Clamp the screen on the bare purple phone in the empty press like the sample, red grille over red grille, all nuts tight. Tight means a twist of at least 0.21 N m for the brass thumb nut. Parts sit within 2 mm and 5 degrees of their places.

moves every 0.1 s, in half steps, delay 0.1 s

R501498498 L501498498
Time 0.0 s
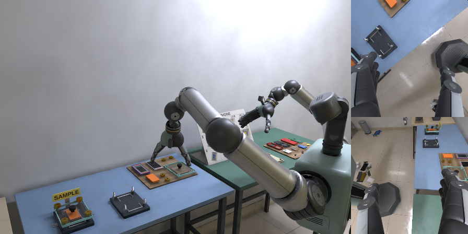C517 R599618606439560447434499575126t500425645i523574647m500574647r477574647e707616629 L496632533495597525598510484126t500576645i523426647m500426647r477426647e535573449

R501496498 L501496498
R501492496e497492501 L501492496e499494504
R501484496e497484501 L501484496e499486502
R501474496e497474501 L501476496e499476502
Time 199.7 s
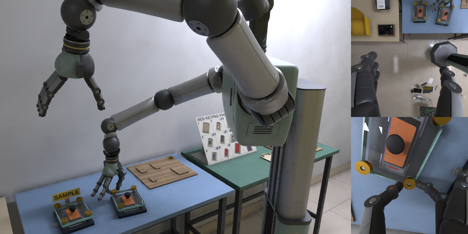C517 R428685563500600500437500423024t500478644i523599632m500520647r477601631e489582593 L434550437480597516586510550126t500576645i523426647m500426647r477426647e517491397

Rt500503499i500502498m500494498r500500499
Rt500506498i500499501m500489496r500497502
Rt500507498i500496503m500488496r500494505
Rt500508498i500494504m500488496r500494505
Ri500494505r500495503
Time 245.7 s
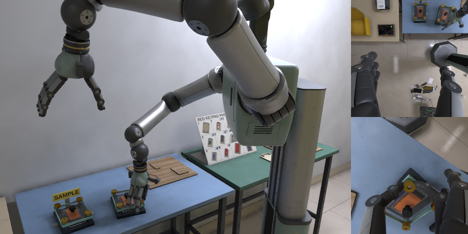C517 R463685543501600500462500407021t500479644i523578645m500518646r477577645e497588603 L434550437480597516586510550126t500576645i523426647m500426647r477426647e517491397

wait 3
Rt500505499m500494498
Rt500501500m500499500
Rt500499500m500501500
hold
Rt500499500m500501500
Rt500499500
Rt500496500i500502499m500504500r500502499
Rt500495500m500505500
Rt500497500i500503499m500504500r500503499
Ri500513493r500513493
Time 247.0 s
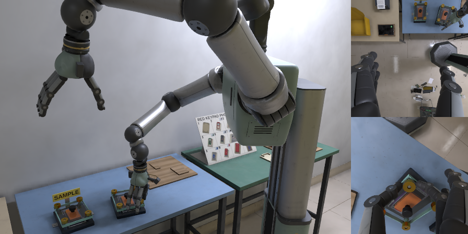C517 R463685543501600500462500407030t500475645i523579644m500523646r477578644e497588603 L434550437480597516586510550126t500576645i523426647m500426647r477426647e517491397

R499498502499478502500i500517490r500517491
R494496504499434502500i500516490r500516490
R493494506500398500500i500512491r500512491
R497496503500386500500i500508494
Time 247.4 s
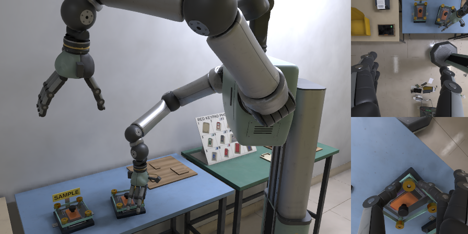C517 R463685543500600500483500401033t500474645i523594636m500525647r477595636e496586603 L434550437480597516586510550126t500576645i523426647m500426647r477426647e517491397

R500498500500384500500i500505496r500508493
R502498501500386500500e481472493
R502498501500406500500t500503500i500501499m500497500r500506495
R502498501500452500500t500505500m500495500
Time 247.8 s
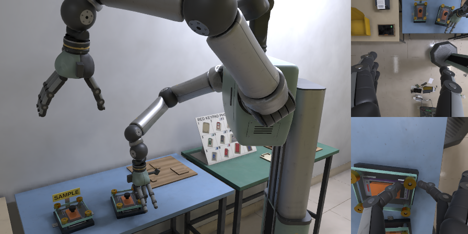C517 R462685544500600500563500422033t500474645i523602630m500525647r477599632e493581603 L434550437480597516586510550126t500576645i523426647m500426647r477426647e517491397

R502498501500486500500r500502498
R502498501t500505500m500495500
Rt500501500m500497499
Rt500503499i500497503m500492498r500499500
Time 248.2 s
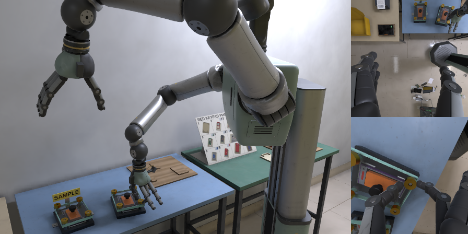C517 R462685544500600500578500438026t500478645i523602629m500522647r477601631e492579602 L434550437480597516586510550126t500576645i523426647m500426647r477426647e517491397

Rt500505498i500494505m500488496r500497503
Rt500506497m500487495r500494505
Rt500507498i500494505m500486495r500494505
R499498502500500500500i500494505r500494505
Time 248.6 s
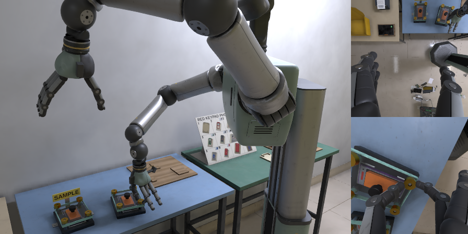C517 R462685544500600500578500438021t500481644i523597634m500520646r477596635e492580602 L434550437480597516586510550126t500576645i523426647m500426647r477426647e517491397

Ri500494505r500495504
Ri500493505
Rr500498501
R502498501t500512495i500499501m500478491r500501499
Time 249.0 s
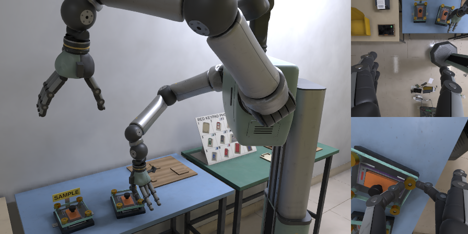C517 R462685544500600500578500438021t500481644i523591639m500520646r477590640e492580602 L434550437480597516586510550126t500576645i523426647m500426647r477426647e517491397

Rt500520491m500466483r500501499
R502498501500502500500t500524488i500499500m500461478r500498501
R502500501500506500500i500499501r500495503
R502504501500508500500r500495503
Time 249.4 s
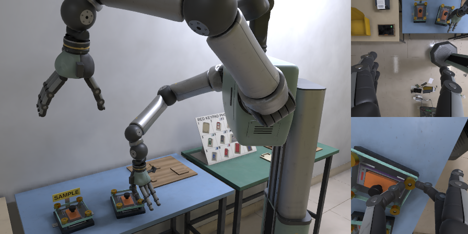C517 R462685544500600500578500437019t500482644i523588641m500518646r477589640e492580602 L434550437480597516586510550126t500576645i523426647m500426647r477426647e517491397

R502506501500508500500r500495503
R502506501500514500500r500496502
R504506501500522500500
R504506501500528500500
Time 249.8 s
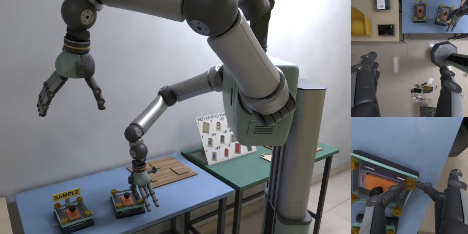C517 R462685544500600500572500430019t500482643i523588641m500519646r477583643e492580602 L434550437480597516586510550126t500576645i523426647m500426647r477426647e517491397

R504506501500530500500t500523489i500501499r500497501
R504506501500532500500
R503504503500532500500
R505504504500532500500r500497501
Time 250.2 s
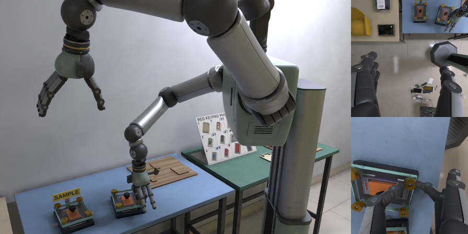C517 R462685543500600500556500417019t500482643i523585642m500519646r477580644e493582602 L434550437480597516586510550126t500576645i523426647m500426647r477426647e517491397

R505506504500534500500
R505506504500528500500
hold
hold
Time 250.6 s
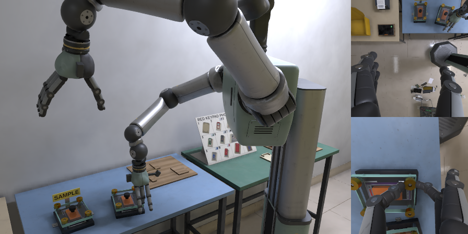C517 R462685543500600500540500408020t500482643i523584643m500519646r477578645e494583603 L434550437480597516586510550126t500576645i523426647m500426647r477426647e517491397

hold
hold
hold
hold
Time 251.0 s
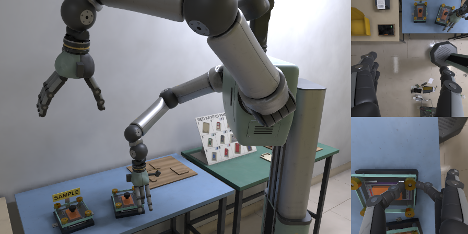C517 R462685543500600500539500408020t500482643i523584643m500519646r477577645e494583603 L434550437480597516586510550126t500576645i523426647m500426647r477426647e517491397

R505500504t500520492m500466483
R505496504t500509497i500502499m500485495
Rt500499500i500501500m500499500
Rm500501500
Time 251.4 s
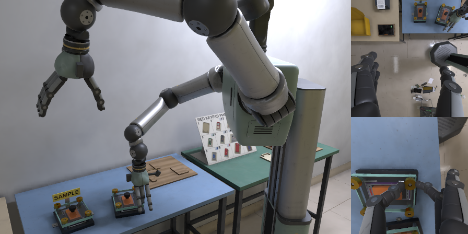C517 R462685543500600500539500408021t500481644i523584643m500520647r477577645e494583603 L434550437480597516586509550126t500576645i523426647m500426647r477426647e517491397

Rt500499500
R504498501500502500500t500499500i500499500m500500499
Rt500497500i500503498m500501499r500505498
Rt500495500i500502499m500503499
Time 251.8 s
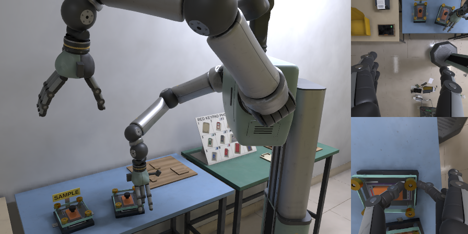C517 R462685544500600500538500408025t500480644i523584643m500522647r477578645e494583603 L434550437480597516586510550126t500576645i523426647m500426647r477426647e517491397

Ri500504498r500504498
Rt500497500i500502499m500502500r500503498
Rt500498501i500508494r500511493
Rt500498501i500510493r500515490
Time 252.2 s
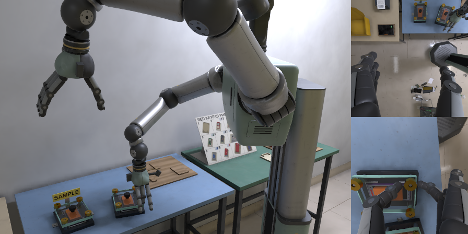C517 R462685544500600500538500407032t500475644i523588640m500525646r477583643e494583603 L434550437480597516586510550126t500576645i523426647m500426647r477426647e517491397

Ri500508494r500515490
Rr500511492
Rt500499500i500504497r500507495
Ri500504497
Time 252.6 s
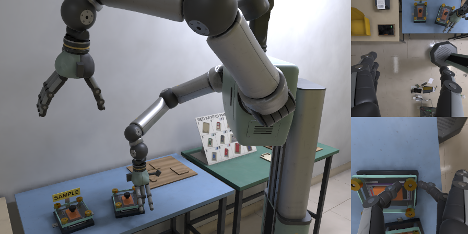C517 R462685544500600500538500407033t500474645i523595636m500525646r477599632e494583603 L434550437480597516586510550126t500576645i523426647m500426647r477426647e517491397

R502494501t500497500i500504497m500502500r500503498
R502474501t500494500i500504496m500506500
R502448501t500491500i500504496m500509500e489470506
R506422500t500489500m500511500e480442512
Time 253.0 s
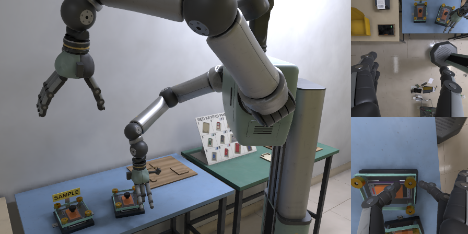C517 R462681544500600500538500407040t500471645i523598633m500528646r477603629e494582604 L434550437480597516586510550126t500576645i523426647m500426647r477426647e517491397

R515408501t500488500m500512500e476416517
R529404507t500489500m500511500e481406521
R546412509e490408522
R560420510e496408522
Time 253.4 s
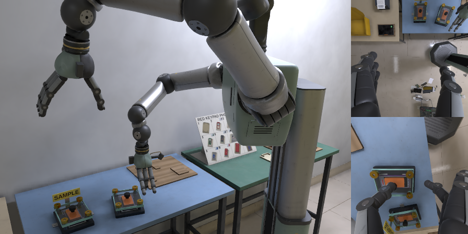C517 R466662545500600500538500408064t500459645i523597634m500541646r477603629e490566608 L434550437480597516586509550126t500576645i523426647m500426647r477426647e517491397

R568428513e503420520
R558446511e506442517
R540462507e505462510
R522482504e501484503
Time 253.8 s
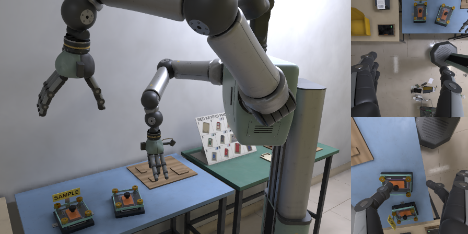C517 R479649547499600500538500408069t500456645i523597634m500543646r477603629e491549613 L434550437480597516586510550126t500576645i523426647m500426647r477426647e517491397

hold
hold
hold
hold
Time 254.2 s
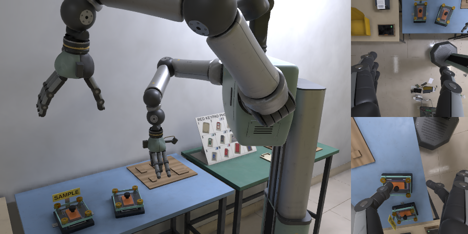C517 R480647547500600500538500407070t500456645i523597634m500543646r477603629e491547613 L434550437480597516586509550126t500576645i523426647m500426647r477426647e517491397

hold
hold
R502498501
hold
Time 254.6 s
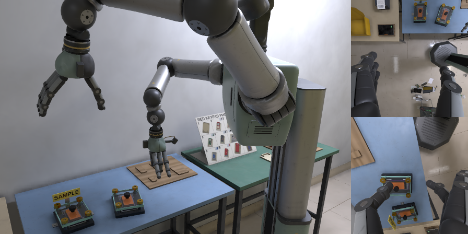C517 R480647547500600500538500408070t500456645i523597634m500543646r477603629e491547613 L434550437480597516586510550126t500576645i523426647m500426647r477426647e517491397

hold
hold
hold
hold
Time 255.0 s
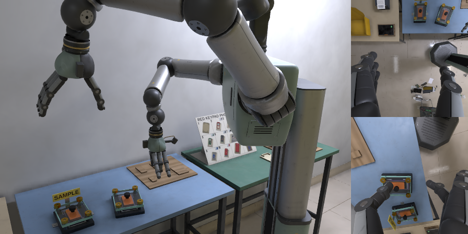C517 R480647547500600500538500408070t500456645i523597634m500543646r477603629e491547613 L434550437480597516586510550126t500576645i523426647m500426647r477426647e517491397

hold
hold
hold
hold
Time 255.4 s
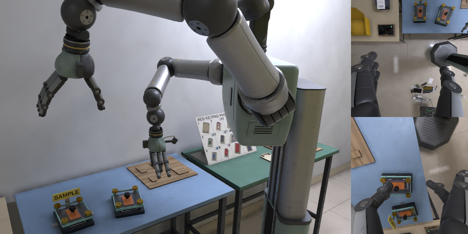C517 R480647547500600500538500408070t500456645i523597634m500543646r477603629e491547613 L434550437480597516586510550126t500576645i523426647m500426647r477426647e517491397

done
